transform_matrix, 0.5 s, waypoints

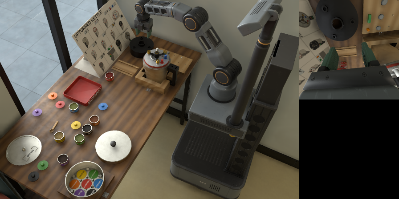R 598 -132 179, 0 0 -100, -100 1 0, 60. Base. Camera -59 1211 1420, 26 -57 -78, -91 -42 0
matrix: -0.007 -1.000 -0.005 0.598 -1.000 0.007 0.000 -0.132 0.000 0.005 -1.000 0.179; gripper: 0.060
base: 0.000 0.000 0.000

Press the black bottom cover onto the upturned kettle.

matrix: 0.005 -1.000 -0.001 0.633 -1.000 -0.005 0.002 -0.169 -0.002 0.001 -1.000 0.092
